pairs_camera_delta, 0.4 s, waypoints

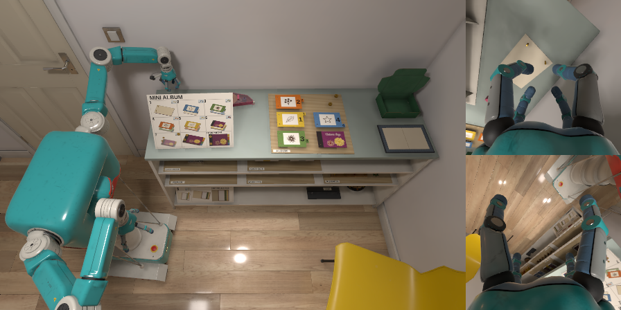R -374 277 1073, 1 51 86, 8 -86 51, 126, tips 0 -73 123, 72 0 123, 0 72 123, -72 0 123. L -348 -390 1635, 0 51 86, -97 -21 12, 43, tips 0 28 122, 29 0 122, 0 -29 122, -29 0 122. Base. Camera 1327, -1 -51 -86

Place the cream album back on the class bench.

R: position x=+0 y=+0 z=+0 | L: position x=+2 y=+19 z=+50 rotation rx=-0.1 ry=-2.6 rz=-4.5 grip=+7 thumb thumb_x=+0 thumb_y=+4 thumb_z=+2 index index_x=+3 index_y=+0 index_z=+2 middle middle_x=+0 middle_y=-3 middle_z=+2 ring ring_x=-3 ring_y=+0 ring_z=+2 | base forward=+0 left=+0 turn_left=+0.0
